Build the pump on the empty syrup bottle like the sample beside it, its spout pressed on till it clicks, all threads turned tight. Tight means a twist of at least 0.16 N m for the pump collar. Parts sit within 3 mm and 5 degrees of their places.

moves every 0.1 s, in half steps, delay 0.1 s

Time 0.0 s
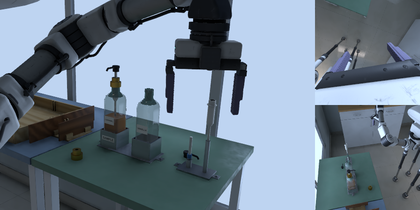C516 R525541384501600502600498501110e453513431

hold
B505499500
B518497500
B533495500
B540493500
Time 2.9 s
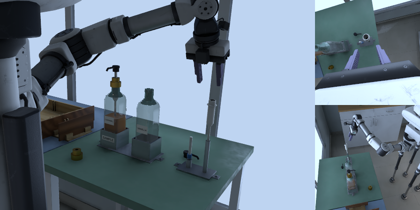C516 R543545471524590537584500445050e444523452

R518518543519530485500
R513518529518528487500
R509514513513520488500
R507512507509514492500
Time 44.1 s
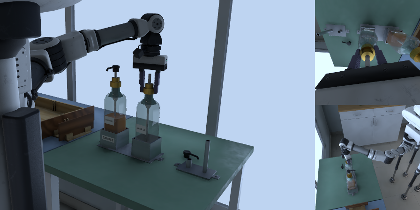C516 R497563508500600500403500526039e428528454

hold
hold
hold
R500500500500500500518
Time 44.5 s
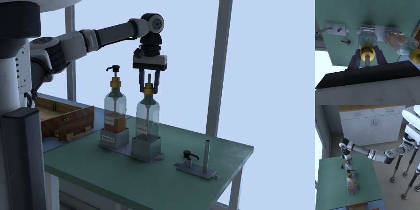C516 R497563508500600500402500521039e428528454

hold
hold
hold
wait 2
R500500500500498500500
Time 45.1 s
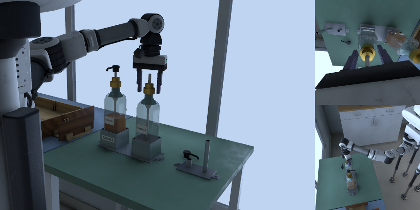C516 R497563508500600500402500521057e428528454

R500488500497490500500
R501474499497478500500
R500452497494460500500
R500436497494444500497
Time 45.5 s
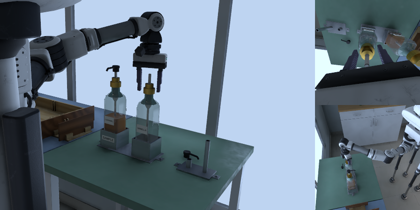C516 R498560508500600499401500511057e430525454

R500424497492430500500
R503422497490422498500
R510438496490418495500
R519458497492418494500
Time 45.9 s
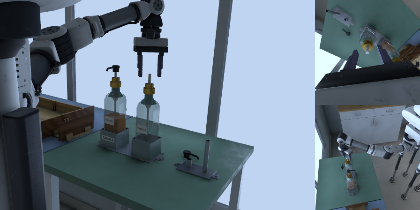C516 R498545508503600493407500462054e437518451

R533482494492418494500
R544500492492418494500
R559518490493418493500
R570532491496418493500
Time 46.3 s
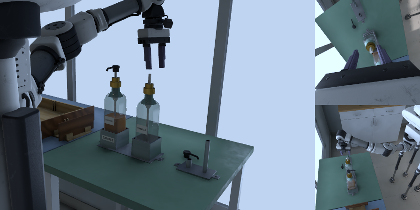C516 R506543506512599493448500414054e439518451

R577546489498418491500
R581556488496420490500
R574558492498418489500
R564556496501418489500
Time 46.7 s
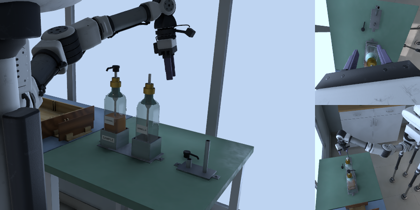C516 R522553504520598500502500400054e440522452

R552556498502416490500
R544558501503418492500
R540564502505418490500
R534568504506418492500
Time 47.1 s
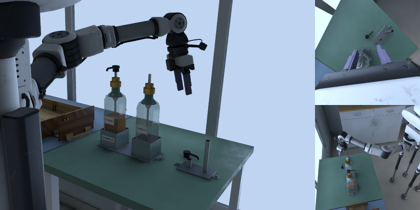C516 R531565504522597515555500417054e440524453

R527572505506416492500
R524576508507416493500
R518582508509416495500
R514586509510418496500
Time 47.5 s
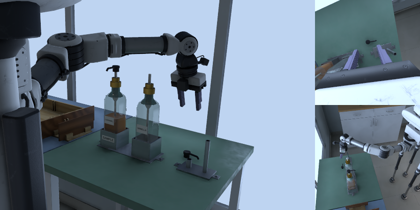C516 R536581505512595530592500460054e445525453

R507592510509416498500
R502596511509416498500
R497594511508422500500
R495586510508432500500
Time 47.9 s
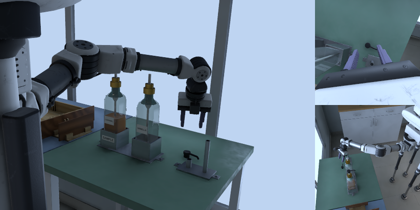C516 R537599507494592538599501515054e457532452

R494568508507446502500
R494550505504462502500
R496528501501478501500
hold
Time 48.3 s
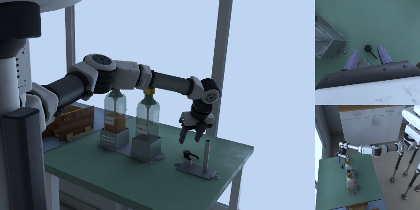C516 R535610508482591537591501542054e465539451

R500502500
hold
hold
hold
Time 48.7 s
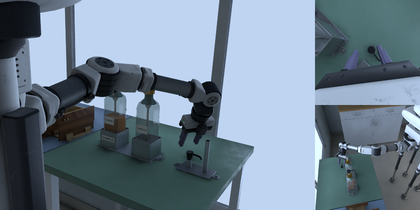C516 R535611508481591537590501544054e465539451

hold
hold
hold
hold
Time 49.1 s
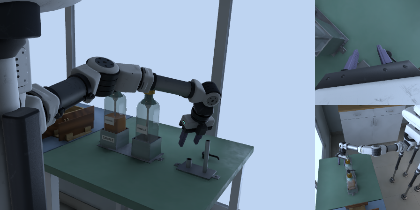C516 R535610508481591537590501544054e465539451

R515494502503500500500
R537490505507500502500
R564486504511500506500
R579484507515498508500
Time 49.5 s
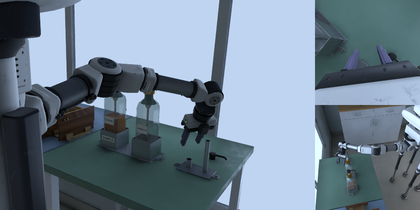C516 R542609509480589540590501544054e473541448

R582488501519498509500
R572496496524500511500
R546504491522500510500
R522510491518500508500
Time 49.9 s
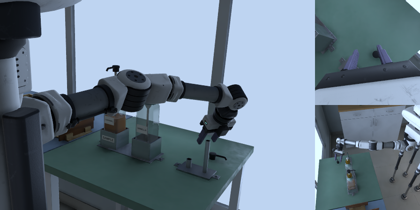C516 R556608508474581552590501544054e492547435

R504508496
hold
R500500500
hold
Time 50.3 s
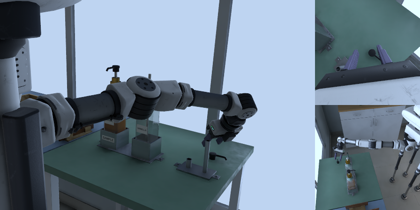C516 R556609508472579555590500544054e493548435

hold
R504516504500500500492
R508534512
R509550513
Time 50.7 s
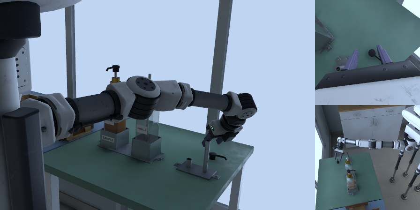C516 R557610508472579555590500544054e495551433

R507552510501500501500
R504544504
R500532500
R500516500
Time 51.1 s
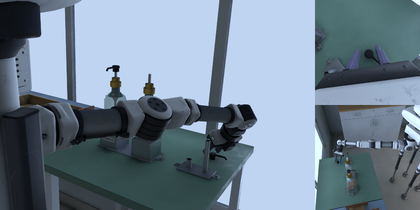C516 R558620510472578555590501544046e501561426

R499506501
hold
R500500500500500500468
hold
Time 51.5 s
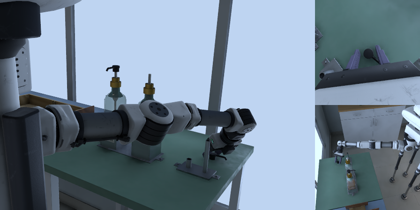C516 R558621510472578556590501544046e501561426

hold
hold
hold
hold
hold
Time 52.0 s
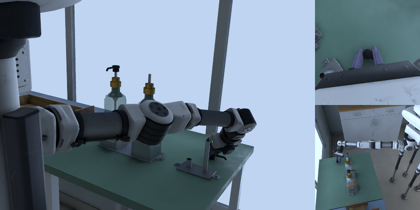C516 R558621510472578556590501544026e501561426

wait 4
R503484506
R504464513500504500500e497482503
R501442531500516500500e473454536
R495426551500526500500e451438559
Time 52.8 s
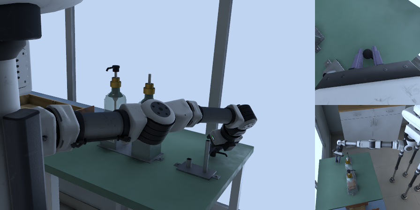C516 R558613514475578558592501538026e500558428

R491410562499534499500e439428564
R489404562501538499500
R479398560501538499500
R471396554500538500500
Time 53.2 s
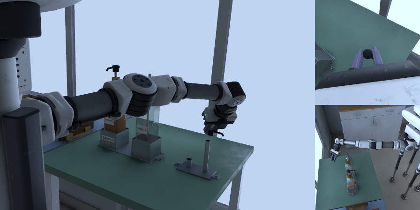C516 R556597525489578562599500517026e486543440

R463396545500538500500
R459396538499538499500
R450398532499536499500
R445398526500534500500
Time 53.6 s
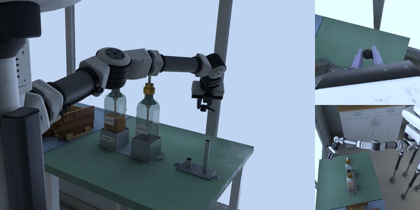C516 R546574533507578562599500488026e468529447

R441400518500534500500
R437402514500532500500
R433406510499532499500
R429408505500530500500e409476507
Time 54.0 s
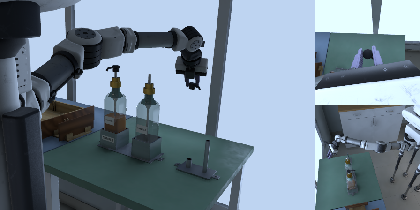C516 R535556536519578559595500469026e450519450

R428410501500532500500e412494510
R424412496500532500500e416496506
R424418491499536499500e416492500
R424424482500538500500e419504500
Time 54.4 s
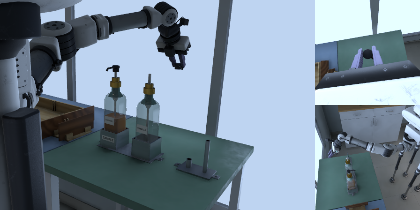C516 R519536535534578552584500445026e432516450

R428440474499540501500e425512501
R435460467499540501500
R445480461497542500500
R454496453497542500500
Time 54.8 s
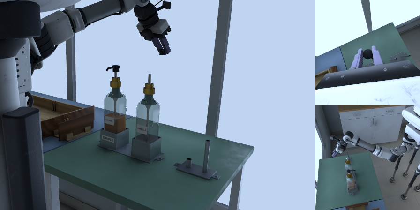C516 R506528528547578541565500424026e417519450

R463516444497542500500
R470534438499540501500
R480550437499538501500
R487556439499534501500
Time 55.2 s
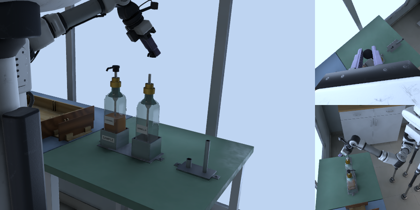C516 R500535516556578527543500410026e404526449

R495552450497526500500
R499540463497518500500
R502524479
hold
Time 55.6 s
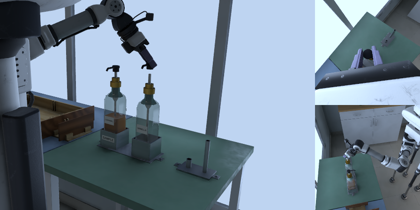C516 R500541509559578520533499406026e399532449

hold
R501500501500500500500
hold
R500506500500502500500
R500516500500504500500
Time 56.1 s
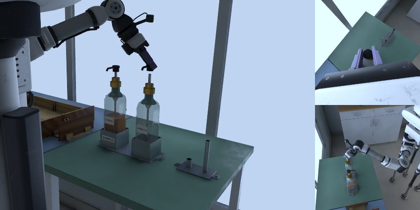C516 R500542509559579519532499405026e399533449

R500524500500506500500
R501526501
R500526500
R500524500
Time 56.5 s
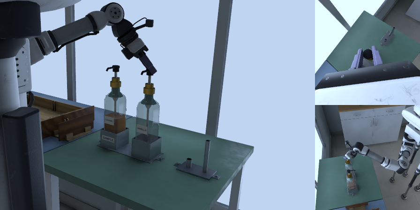C516 R500547509560578518530499405026e398536449

R500524500
R500528500
R501532501
hold
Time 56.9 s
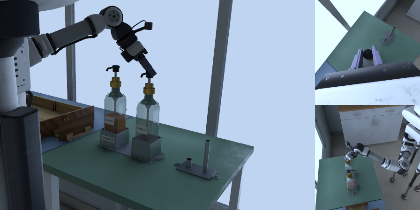C516 R500547508561577519530500405026e397537449

R503526503
R503520503
R501512501
R501506501
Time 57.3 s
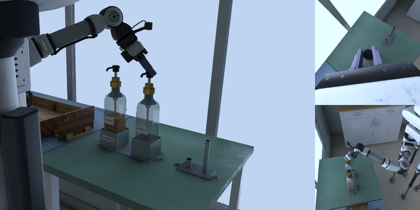C516 R500547509560578518530500405026e397537449

R501504501
R501502501
hold
hold
